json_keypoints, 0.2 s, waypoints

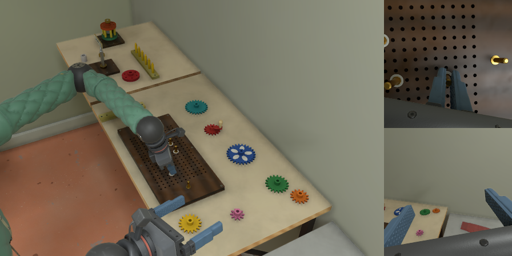R 650 -360 425, 93 37 -7, 37 -90 25, 110. L 724 132 40, 32 -3 -95, -9 -100 0, 9. Base. Camera 475 -868 1121, 23 72 -65, 95 -30 1
{"right": {"points": [538.4, -404.1, 433.3, 625.5, -301.9, 408.8, 673.9, -418.3, 440.8]}, "left": {"points": [685.4, 135.5, 154.0, 722.9, 118.0, 40.5, 725.4, 146.5, 40.5]}, "base": [0.0, 0.0, 0.000]}

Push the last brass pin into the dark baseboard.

{"right": {"points": [538.9, -404.0, 433.4, 626.0, -301.9, 408.8, 674.4, -418.2, 440.9]}, "left": {"points": [685.6, 136.1, 141.2, 723.1, 122.5, 27.6, 724.9, 142.5, 27.5]}}
